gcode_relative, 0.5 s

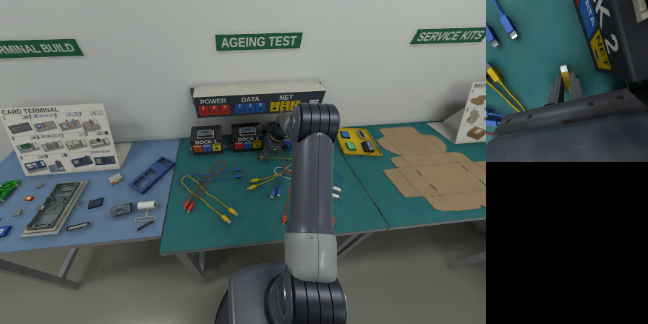R 638 -21 15, 3 34 -94, 100 -9 0, 14. Base. Head -6 47. Camera 20 145 654, 68 -7 -73, -10 -99 0

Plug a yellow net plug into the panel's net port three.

G91 G1 X-7.8 Y-3.0 Z27.3 A0.0 B0.0 C-2.0 S0.0
